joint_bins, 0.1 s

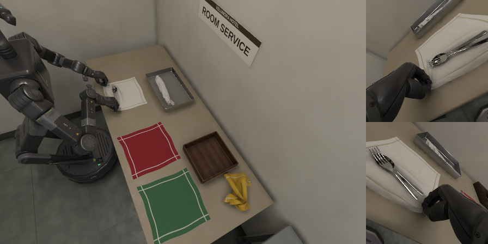R joints 30 37 -64 130 7 -93 69, 352 -107 820, 1 0 -100, 100 0 1, 0, tips 15 46 122, 22 55 125, 4 54 124, -12 51 122, -27 53 109. L joints 16 37 -48 133 3 -90 58, 345 139 819, 3 0 -100, -100 0 -3, 0, tips 15 -47 121, 22 -57 125, 4 -55 124, -13 -52 122, -28 -54 109. Torso joints 307. Base. Camera 354 -1014 1875, 31 47 -82, 89 -45 8

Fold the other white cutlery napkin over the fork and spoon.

131 127 131 127 134 126 126 0 128 128 128 128 128 128 128 128 128 128 128 128 128 127 128 133 126 130 127 133 123 125 0 128 128 128 128 128 128 128 128 128 128 129 128 128 128 128 128 128 128 128
